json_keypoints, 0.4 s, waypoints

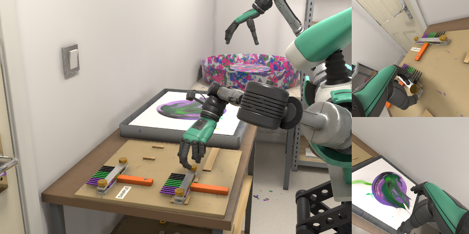R 424 -420 333, 0 0 -100, 100 0 0, 96, tips 15 -12 123, 21 106 124, 4 106 125, -13 107 122, -28 104 102. L 487 194 61, 0 -1 -100, -47 -88 1, 33, tips 15 -23 124, 24 -71 125, 6 -71 125, -10 -41 66, -21 -39 60. Base. Camera 243 1273 577, 25 -91 -32, -96 -26 0
{"right": {"points": [423.7, -420.0, 453.0, 365.6, -420.1, 333.0, 481.6, -420.1, 332.9], "thumb": [14.9, -12.0, 123.1], "index": [21.1, 105.6, 124.2], "middle": [3.9, 106.3, 125.3], "ring": [-12.5, 106.7, 121.6], "little": [-28.2, 104.4, 102.2]}, "left": {"points": [486.4, 195.1, 181.2, 474.5, 170.6, 61.3, 499.3, 217.3, 61.0], "thumb": [15.0, -23.0, 124.2], "index": [23.7, -70.9, 124.9], "middle": [6.4, -70.9, 124.9], "ring": [-9.9, -40.6, 65.9], "little": [-20.9, -39.2, 59.7]}, "base": [0.0, 0.0, 0.000]}

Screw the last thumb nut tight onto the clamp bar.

{"right": {"points": [423.7, -420.0, 453.2, 365.7, -420.0, 333.3, 481.7, -420.0, 333.2]}, "left": {"points": [487.3, 195.2, 174.6, 496.0, 170.2, 54.6, 478.5, 220.2, 54.6], "thumb": [14.7, -23.5, 124.2], "index": [23.7, -70.5, 124.8], "ring": [-10.0, -40.7, 65.5], "little": [-21.4, -39.3, 59.0]}, "base": [0.0, -0.1, 0.000]}
